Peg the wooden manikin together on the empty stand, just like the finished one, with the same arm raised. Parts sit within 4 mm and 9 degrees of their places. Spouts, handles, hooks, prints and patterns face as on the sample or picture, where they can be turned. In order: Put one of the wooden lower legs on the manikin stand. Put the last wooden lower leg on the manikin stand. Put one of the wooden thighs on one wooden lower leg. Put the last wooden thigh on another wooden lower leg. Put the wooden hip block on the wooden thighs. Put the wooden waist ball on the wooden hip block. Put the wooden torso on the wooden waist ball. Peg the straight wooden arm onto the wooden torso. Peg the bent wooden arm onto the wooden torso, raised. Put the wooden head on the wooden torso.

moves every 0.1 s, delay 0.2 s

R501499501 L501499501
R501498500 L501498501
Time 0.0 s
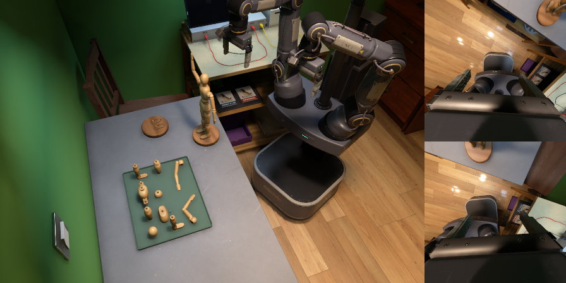C550 R519704527500600500434500575110e576663578 L572691470500600500434500575110e642665476

R501494500e500495500 L501495500e500495500
R501489501e500489501 L501489500e500489500
R501484501e500484500 L501484501e501484500
R501480500e500481499 L501480501e500481500
R501475500e500479498 L501476500e498479500
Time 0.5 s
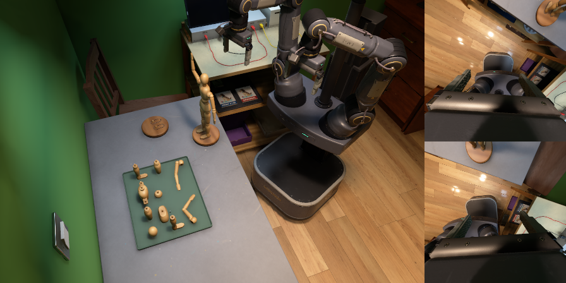C550 R519699527500600500434500575110e576658578 L572687470500600500434500575110e642661476

R501474501e501479497 L501474500e498479503
R501477501e501480498 L501476501e499479502
R501479501e500479500 L501478501e500479499
R501480501e500480501 L501480500e500480498
R501478500e500479500 L501479500e500479500
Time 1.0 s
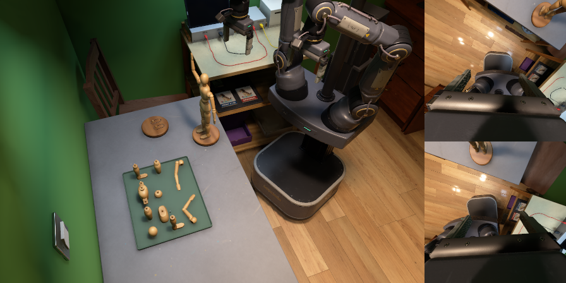C550 R519687527500600500434500575110e576647577 L572674470500600500434500575110e641649476

R501478500e500479499 L501478501e500479501
R501478501e500479500 L501478501e500479501
R501478501e500479500 L501478501e500479502
R501478501e500479500 L501478501e500479501
R502478500e501479499 L502478500e500479500
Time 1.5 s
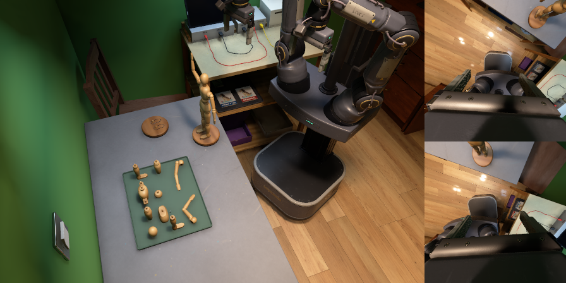C550 R519675527500600500434500575110e576635577 L571662470500600500434500575110e641638477

R502479500e501479500 L502479500e500479499
R501479500e500479500 L501479501e500480498
R501479501e500480500 L501479500e500480499
R501479501e500480500 L501479500e500479501
R501478501e500479500 L501478501e500479500
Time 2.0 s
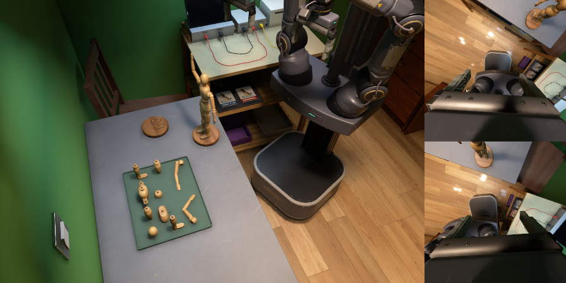C550 R519663527500600500434500575110e576623577 L572650470500600500434500575110e642626477

R501480501e500479500 L501480501e500480497
R501479500e500479500 L501479501e500480498
R501480500e500479500 L501480500e501479499
R501484501e500479502 L501484501e503479499
R502490501e500486502 L502490501e503486499
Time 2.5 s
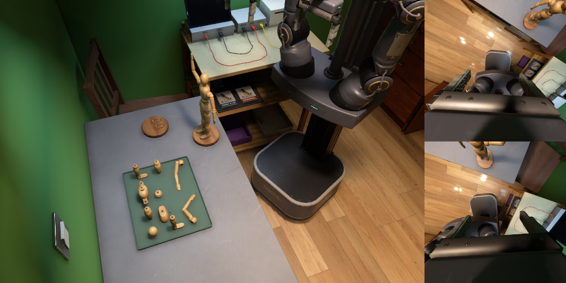C550 R519652527500600500434500575110e576612577 L571639470500600500434500575110e642614476

Re500494500 Le501494500
hold
hold
hold
hold
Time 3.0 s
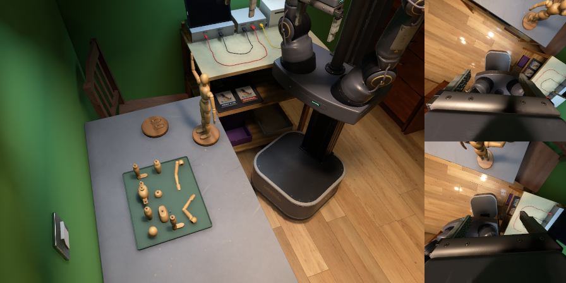C550 R519649527500600500434500575110e576608578 L572637470500600500434500575110e642611476

B502500501
L501499500 B508502507
B518505516
B529509525
B538512533
B546514540
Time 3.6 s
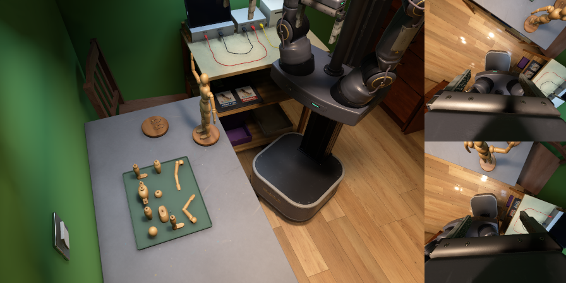C550 R516649517500600500431500572110e571608569 L571636462500600500431500572110e641611470

B553516546
B558518550
B562520554
B562520554
B562520555
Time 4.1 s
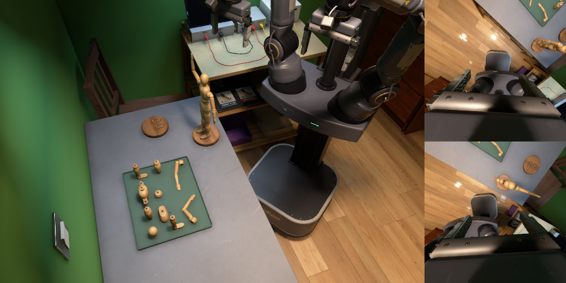C550 R508649469500600500419500559110e552608531 L571637425500600500419500559110e640611446

B559518552
B556517549
B550515544
B542513538
B534510530
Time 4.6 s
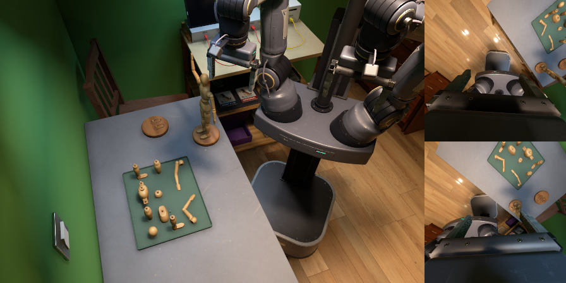C550 R509649418500600500409500542110e541608488 L580637387500600500409500542110e643611421

B523507520
B513504511
hold
hold
hold
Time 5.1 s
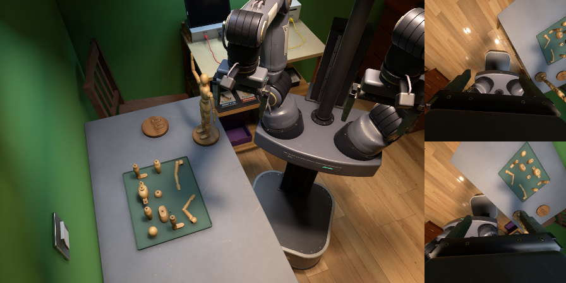C550 R512649401500600500407500536110e538608473 L585637375500600500407500536110e645611413

hold
hold
hold
hold
R494506504500500500460
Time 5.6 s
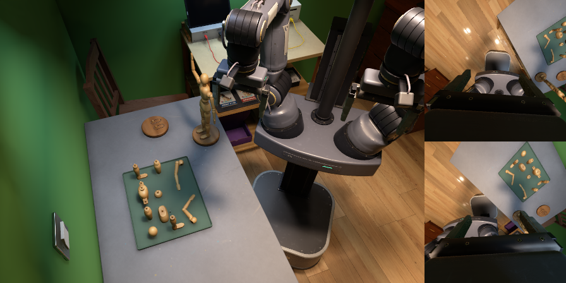C550 R512649401500600500407500536110e539608472 L585637375500600500407500536110e645611413

R486515505500499500460
R477524508500497500460
R469531510500494500500
R466534511500492500460
R465536512500491500460
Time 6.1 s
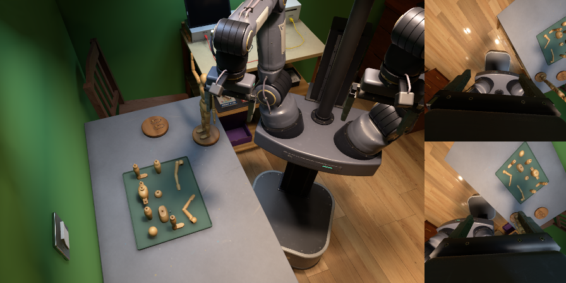C550 R502659404500600500405500531087e533609475 L585637375500600500407500536110e645611413

R465536512499491501467
R466535511499491501500
R466535511500491500500
R465536511500491500500
R465536511499491501500
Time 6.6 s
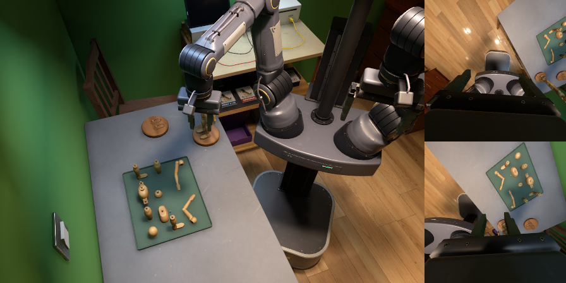C550 R482680410501600500401501514040e530609470 L585636375500600500407500536110e645611413

R464536512499491501500
R465535512500491501500
R464536512500491501500
R465536511500491500500
R465536511499491500500
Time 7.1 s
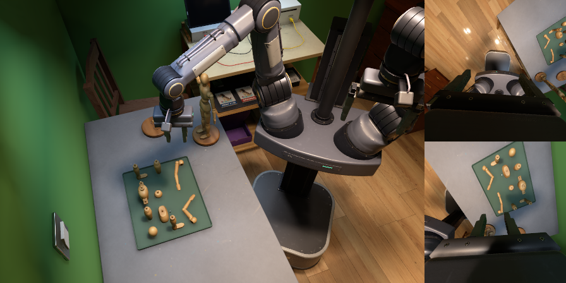C550 R463700415500600500400500497040e525613453 L585637375500600500407500536110e645611413

R464536512499491501500e473520473
R464536512500491501500
R465535511500491501500
R466535511499491501500
R465535512499491501500
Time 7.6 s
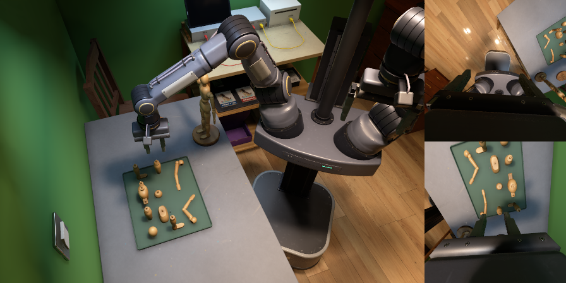C550 R443721421501600500402501480040e509625440 L585637375500600500407500536110e645611413

R466534511500491501500
R469531510500493501500
R474527508500495500500
R481519506
R488512504
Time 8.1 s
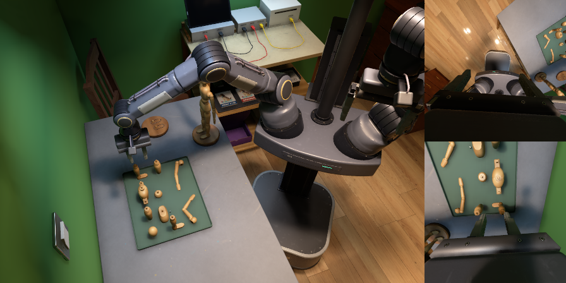C550 R425739426501600500406501466040e492641436 L584637375500600500407500536110e645611413

R495504502
hold
hold
hold
hold
hold
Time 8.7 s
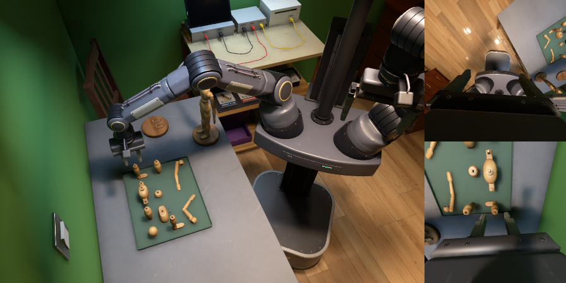C550 R421743427501600500406501466040e488645436 L585637375500600500407500536110e645611413

R502498501
R503497501
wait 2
R501499501
hold
R501504500
R502512500500502501500e498507493
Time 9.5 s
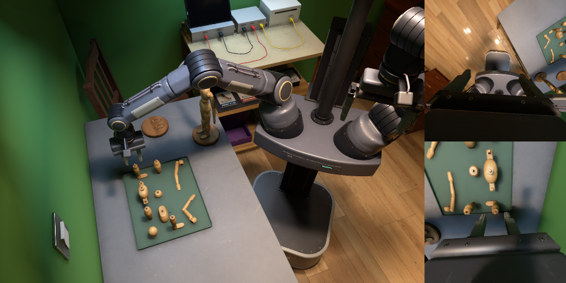C550 R422742428501600500406501466040e489644436 L585637375500600500407500536110e645611413

R502520500
R502526499
R501526500
R501520501
R501511501
